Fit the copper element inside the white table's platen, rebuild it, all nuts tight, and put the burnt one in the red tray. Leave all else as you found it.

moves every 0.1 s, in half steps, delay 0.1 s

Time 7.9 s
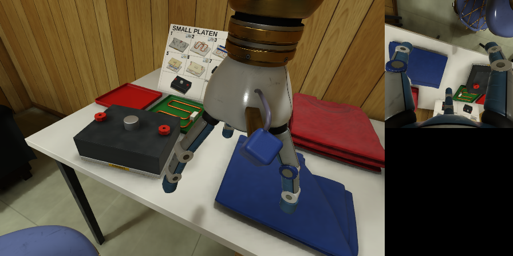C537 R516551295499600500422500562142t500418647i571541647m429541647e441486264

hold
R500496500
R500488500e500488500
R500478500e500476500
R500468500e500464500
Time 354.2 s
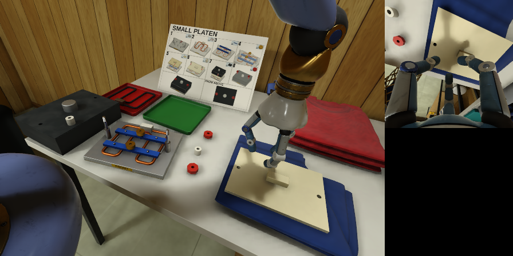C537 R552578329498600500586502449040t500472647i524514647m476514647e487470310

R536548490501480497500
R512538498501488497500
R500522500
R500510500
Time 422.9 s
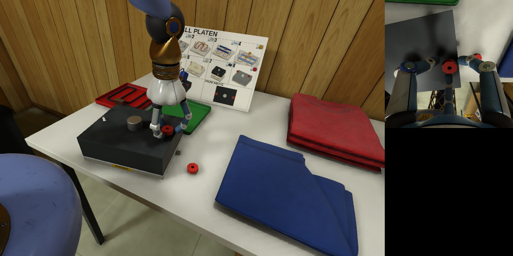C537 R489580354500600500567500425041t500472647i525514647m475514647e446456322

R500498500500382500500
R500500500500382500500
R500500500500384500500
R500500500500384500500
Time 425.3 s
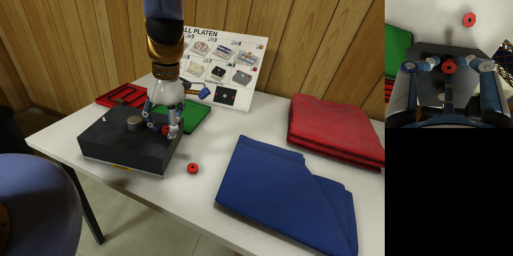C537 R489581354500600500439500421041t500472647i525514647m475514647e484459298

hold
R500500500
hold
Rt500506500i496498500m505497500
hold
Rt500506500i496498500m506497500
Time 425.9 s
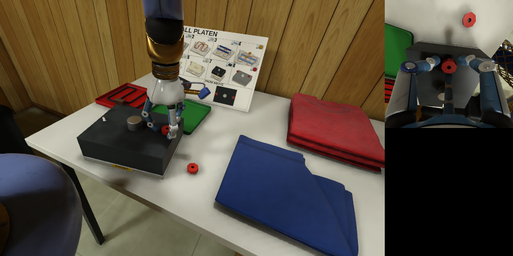C537 R489580354500600500439500421039t500473647i524514647m476513647e484459298

Rt500506500i496497500m506497500
Rt500501500i496497500m506497500
Ri496497500m506497499
Rt500505498i496498499m505497498
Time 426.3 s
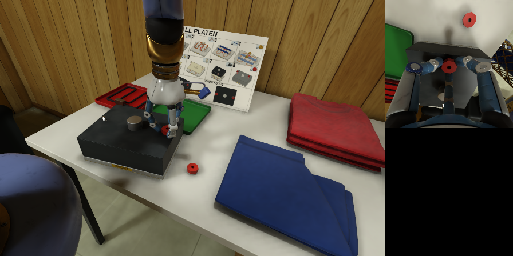C537 R489580354500600500439500421028t500478648i520511647m482510648e484459298

Rt500512495i490495495m512494494
Rt500518492i483491490m518490489
Rt500518492i481489489m520489488
R500500500500526500500t500515494i484491492m517490491
R502498499500570500500t500516493i482490490m518490489
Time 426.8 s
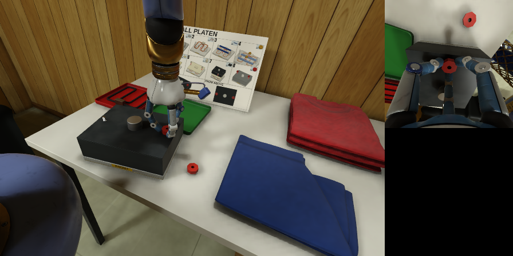C537 R489581354500600500439500421024t500480647i519511646m484509647e484459298

R502498499500602500500t500514494i484491492m516491491
R500498500500612500500t500516493i482490490m518490489
R500498500500614500500i482489490m519489489
R500498500500614500500
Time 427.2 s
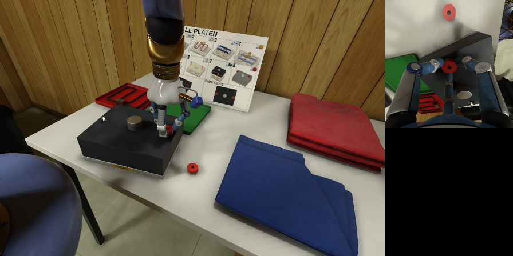C537 R489581354500600500403500475024t500480647i519511646m483509647e479457301

R500498500500614500500
R500498500500614500500
R500498500501614502500
R500498500501614502500
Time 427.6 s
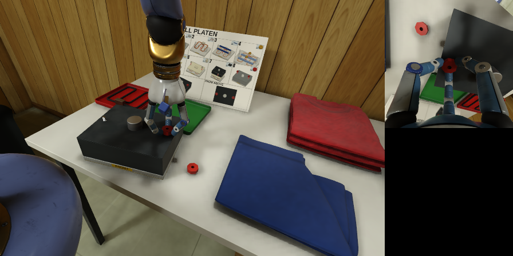C537 R490581354500600499417500556024t500480647i519510646m484509647e472455306

R500498500500612500500
R500498500500612500500
R500498500502614499500
R500498500500614500500
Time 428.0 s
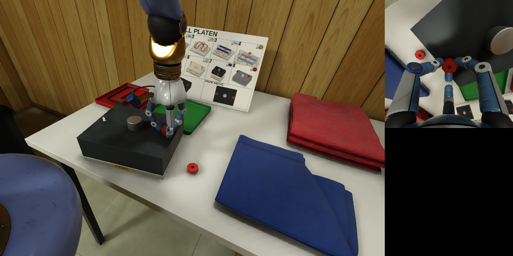C537 R490581354499600500488500599024t500480647i519510646m484509647e466454309

R500498500500614500500
R500498500500614500500
R500498500502614499500
R500498500502612499500
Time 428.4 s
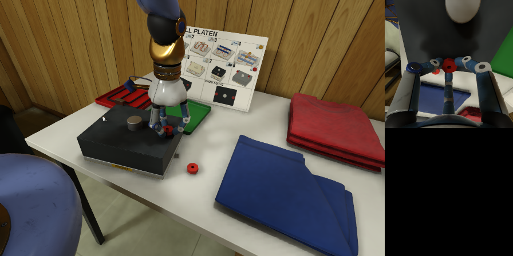C537 R490581354500600500567501574024t500480647i519510646m484509647e460454313

R501498502500612500500
R501500502501614502500
R501500502500614500500
R501498502500614500500
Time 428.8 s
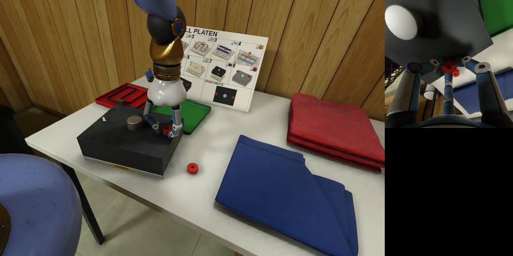C537 R490581354499600500600501499024t500480647i519510646m483509647e454454317

R501500502500614500500
R500500500500614500500
R500500500499614498500
R500500500499614498500
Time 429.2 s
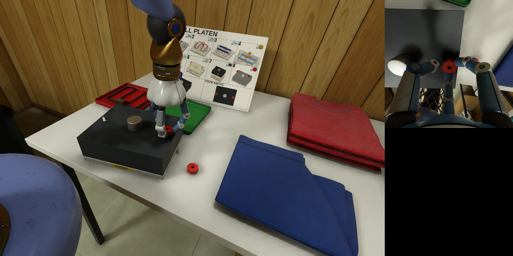C537 R489581354499600500565501424024t500480647i519511646m483509647e448456321

R502500499500612500500
R503500501500614500500e463520528
R502500499498614501500
R502500499498614501500
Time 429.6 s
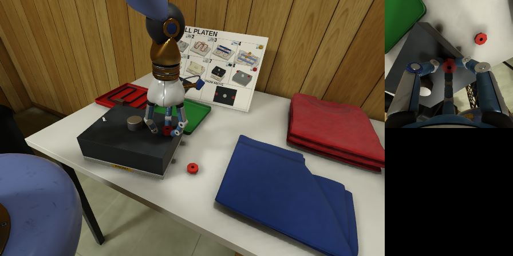C537 R489581354500600500486500401024t500480647i519510646m484509647e440459326

R502500499500588500500
R502500499500542500500
hold
R501500497498502501500
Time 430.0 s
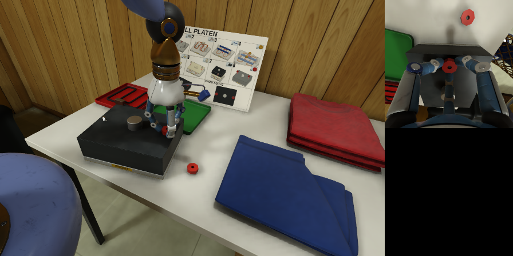C537 R489581354500600500432500427024t500480647i520510646m484510647e435462330

Ri480491489
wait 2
Rt500508496i489495495m509493495
Rt500499500i500499500m501500500
Ri501500500m499500500
Rt500499500i501501500m499501500
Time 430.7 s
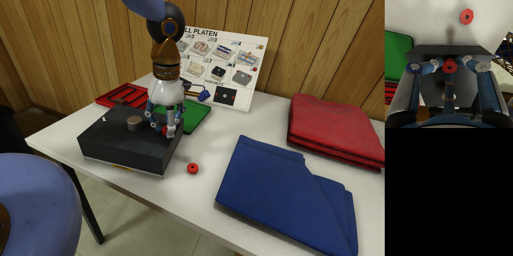C537 R489581354500600500431500428027t500478647i521510647m483511647e435463330

Rt500499500i501501500m499501500
Rt500498500i502501500m498501500
Rt500493499i505504500m493504499
Rt500493499i503503500m492504499
Rt500496499m495502499
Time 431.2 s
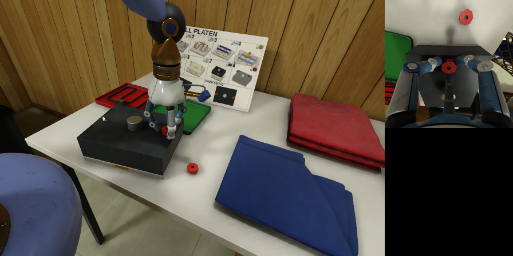C537 R490581354500600500431500427036t500474647i524513647m479513647e435463330

Rm498500500
Rt500501500
hold
R500498500500476500500
R500498500502436499500
